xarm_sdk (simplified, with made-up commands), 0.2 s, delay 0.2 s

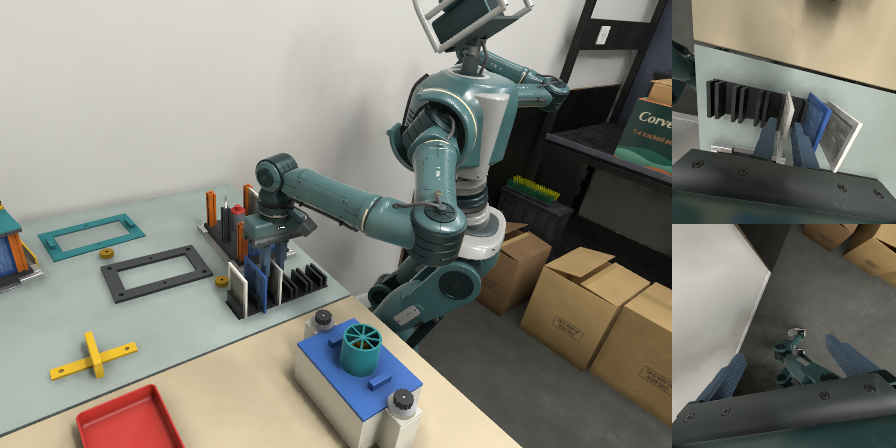R 101 -469 217, 0 0 -100, -98 -17 0, 110. L 263 494 77, 0 1 -100, 50 86 1, 22. Base. Camera -97 1149 613, 29 -82 -49, -91 -39 11
right.set_servo_cartesian([101.4, -469.0, 216.7, -179.9, -0.2, -79.9])
right.set_gripper_position(850)
left.set_servo_cartesian([262.5, 494.3, 77.5, 179.5, -0.2, 149.9])
left.set_gripper_position(167)
base.move(0.0, 0.0, 0.0)

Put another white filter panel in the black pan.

right.set_servo_cartesian([101.5, -469.0, 216.7, -179.9, -0.2, -79.9])
left.set_servo_cartesian([262.5, 494.5, 77.5, 179.5, -0.3, 149.9])
left.set_gripper_position(0)
base.move(-0.1, 0.0, 0.0)
